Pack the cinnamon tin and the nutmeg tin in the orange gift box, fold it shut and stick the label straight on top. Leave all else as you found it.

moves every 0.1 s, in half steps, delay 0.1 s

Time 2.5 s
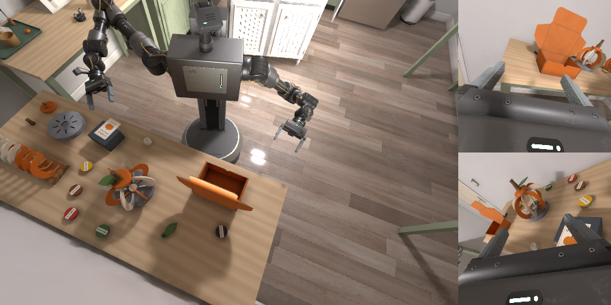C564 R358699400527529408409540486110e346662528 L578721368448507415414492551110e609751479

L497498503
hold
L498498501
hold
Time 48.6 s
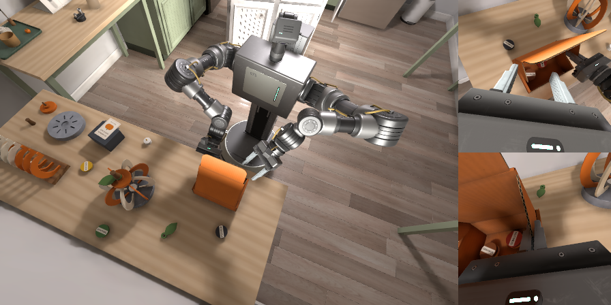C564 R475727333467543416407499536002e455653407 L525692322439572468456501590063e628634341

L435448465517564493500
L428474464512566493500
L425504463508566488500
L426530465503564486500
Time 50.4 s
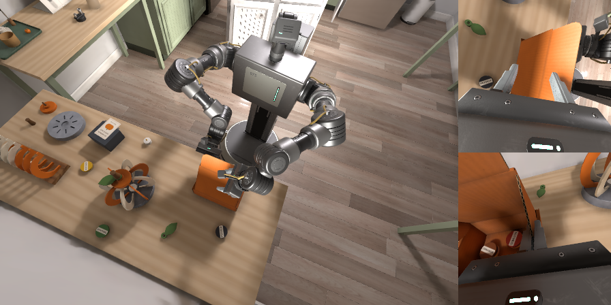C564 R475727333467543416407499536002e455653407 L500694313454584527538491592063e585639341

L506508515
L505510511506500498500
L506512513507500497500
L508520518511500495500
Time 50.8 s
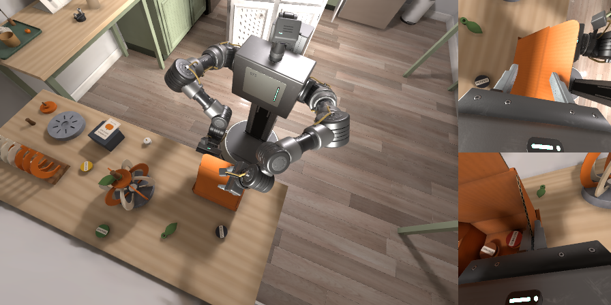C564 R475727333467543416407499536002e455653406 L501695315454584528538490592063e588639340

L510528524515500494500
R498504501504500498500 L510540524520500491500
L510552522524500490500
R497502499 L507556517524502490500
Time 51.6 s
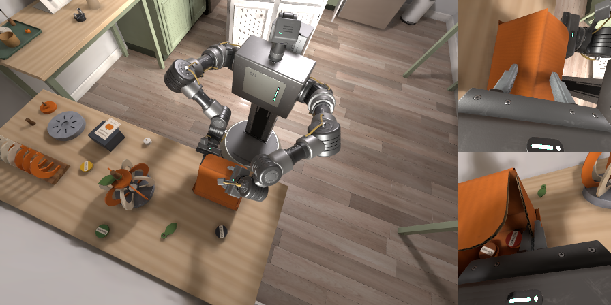C564 R475727333468542415406499535002e455654407 L504707321461580547536467587064e584647337

L500514496474500509500
L498514494472500510494
L497512493472500510500
L497512493474500509494
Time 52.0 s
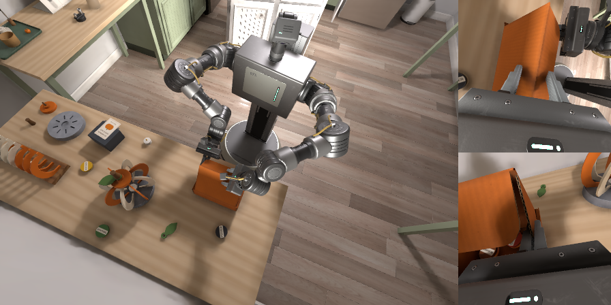C564 R475727333468543415406499535002e455653407 L504709321457583535537481591048e591646335

L496512491474500509500
L496510491474500509490
L498508490472500512493
L498506494480500509500
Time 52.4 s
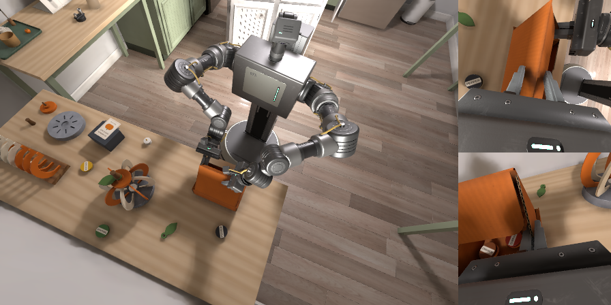C564 R475727333468543416406499535002e455653407 L503711320451585520538500593034e597645335

L498506494489500505500
hold
hold
hold
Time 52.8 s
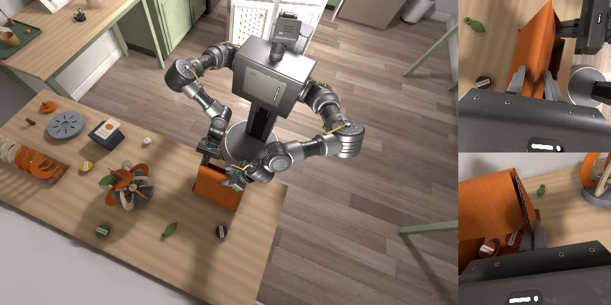C564 R475727333467543416407498536002e455653406 L503711319448584513538510592036e600644334

L499504498
hold
hold
R500502500501500497528
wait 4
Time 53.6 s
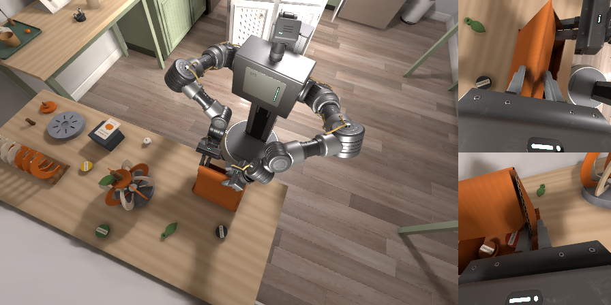C564 R475727333467543416407498536019e455653406 L503711319447584513538510592036e600644334

hold
R501502502500498500500
R502504504502492499500
R504506509504484498500
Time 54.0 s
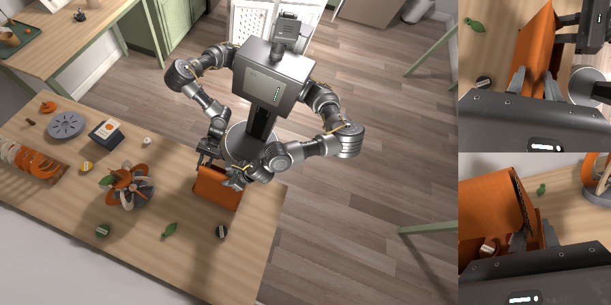C564 R475727333468544416406499535030e455653407 L503711319447584513538510592036e600644334

R505508517506474498500
R505510526507464497500 L500506500496500500500
R504512533510456498500 L501512502488502503500
R486504543509462492500 L504520509479502507500
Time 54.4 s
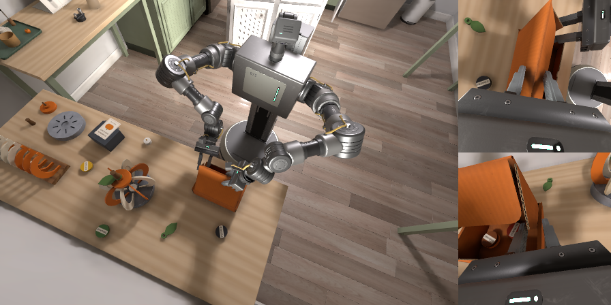C564 R476729336481547414402499521030e442655415 L503711319447584512538510592036e600644334

R459494557509478481500e396518617 L508528518472502512500e534498498
R429482568511498469520e411502628 L512532523465500515500
R408474575514516461500e428488631 L513536525461500517500
R392472577514530457500e442486632 L513540525461500515500
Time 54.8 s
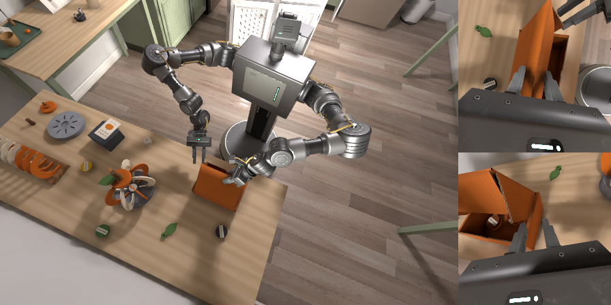C564 R470729346500554416401509505030e422658436 L504715322441581499538528588036e606643334

R386476573513536455500e452492630 L510542522461500515500
R382482571515536454500e460502629 L509544520461500515500
R381486567515536454500e463522627 L507544517463500516500
R379490568513536455500e469542620 L507538512469500514500
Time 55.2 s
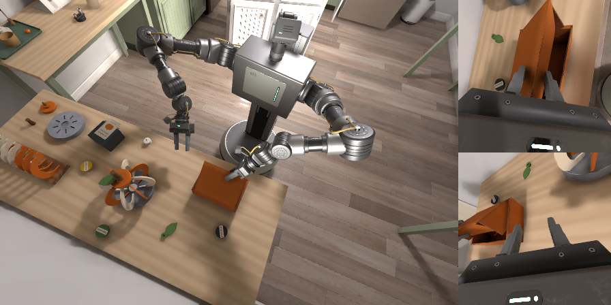C564 R448723361500561421411536528050e412657462 L506722327433571478533555577036e609646333

R377492569511536456500e478540616 L506528508478500510500
R376494571509536455500 L504520505490500502506
R378494570508536457500 L503512507506500498500
R379496572506536458500 L504510509522500490513
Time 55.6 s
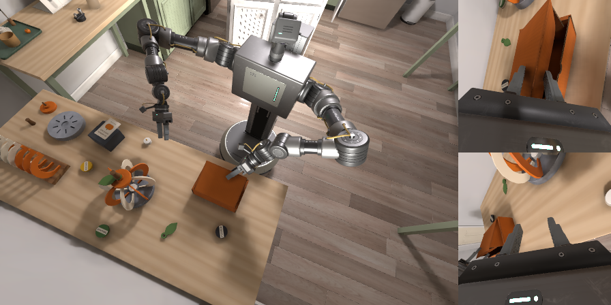C564 R424722374501567425435557550050e408664486 L507727329428562467528569567037e608651330

R377500573504536459500 L506510513540500483500
R378502575500536459500e506536574 L507514512557500475500
R381502573496534460500e508532564 L506518513566500471500
R382502575493536459500e509534557 L505520511566500471500
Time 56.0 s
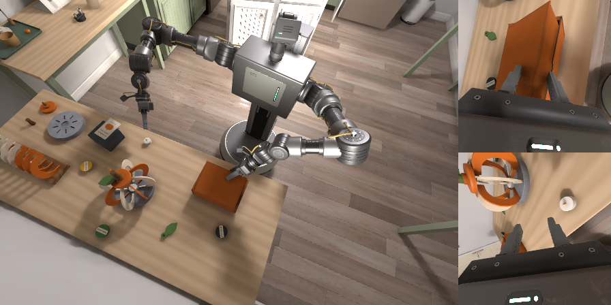C564 R401721389503568426468570563050e408672502 L508729331435574483534548581050e609650331

R383506577491536460500e510536552 L504520509559500475500
R383508577490536461500e509532542 L502520506548500479500
R388512573489534464500e507524532 L501520502539500483500
R398516557489532470500 L500518500528502488500
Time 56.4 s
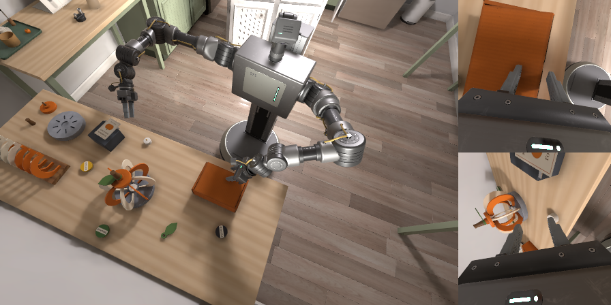C564 R377722404503562422504578562050e410679512 L509732333449584515539507592050e605652330

R409522537490528476500 L500516500518500492500
R430524515493518483500
R456522499496510491500 L500508500
R481512491498504496500
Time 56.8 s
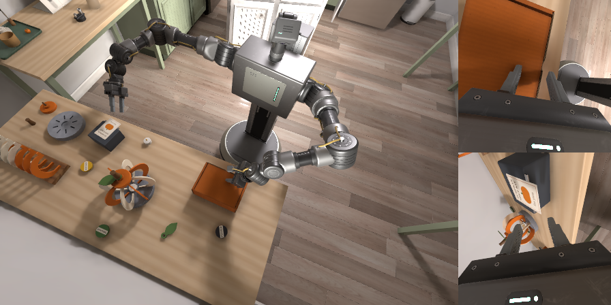C564 R360726413499557418529579554050e410681513 L509735333454584527539491592050e601656329

R495506493
hold
hold
R499504492 L500498500
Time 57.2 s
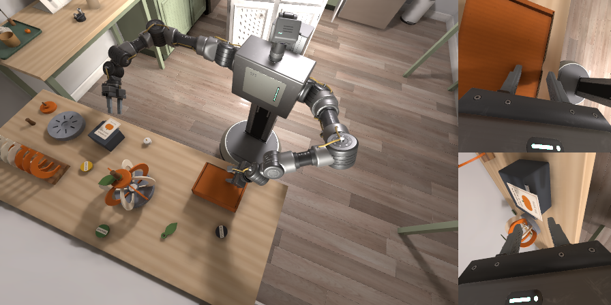C564 R357728412498556417531579553050e409681511 L509735333454584527539492592050e601656329

R497510484 L501488497
R493518475502500499500 L502472488502500506500
R487524471 L506460473501498513460
R486526469 L513458444501494523460
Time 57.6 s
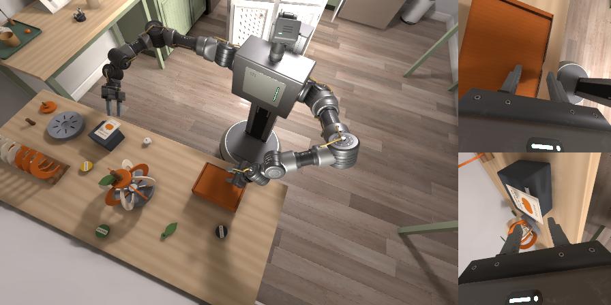C564 R356730408499556417531579553050e408681508 L509732332452583528539492592050e602655330

R485524471 L521460417503490532460
R489516481 L526468395504490535460
R494510487 L527472386504490535472
R498504494 L515484398504492529500
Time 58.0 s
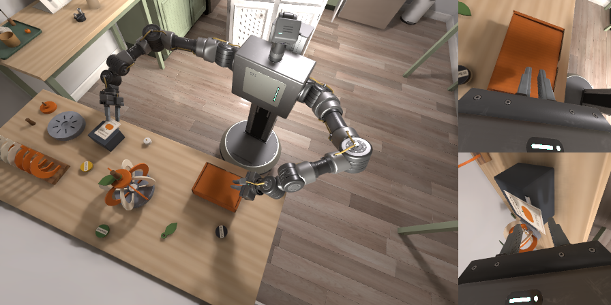C564 R354734403499557418531578554050e407681501 L513724315435571526534497594009e615659327

L501496421503494523500
L487508455
L484512479501498506500
L487508495
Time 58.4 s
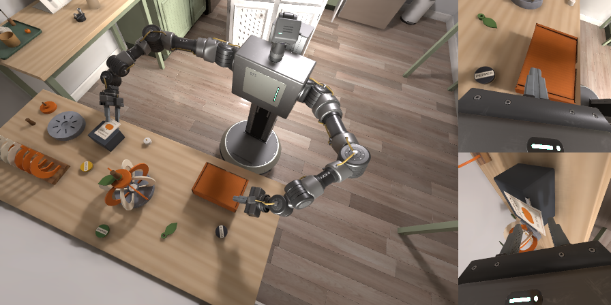C564 R353735403499557418531578553050e406682500 L513724301426562525532499595000e618667325

hold
hold
R500500500500498500460
R500500500500498500460
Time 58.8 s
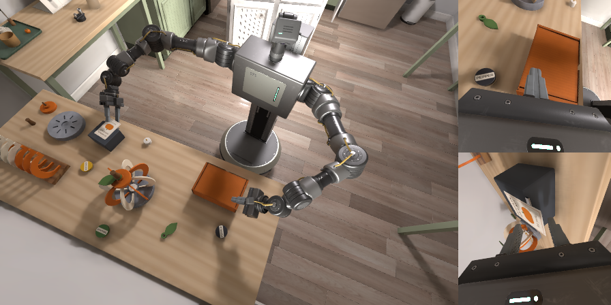C564 R353735403499557418531579553050e406682500 L512725301425561525531500595000e616669325

R500500500500500500460
R500500500500500500466
hold
R495502493
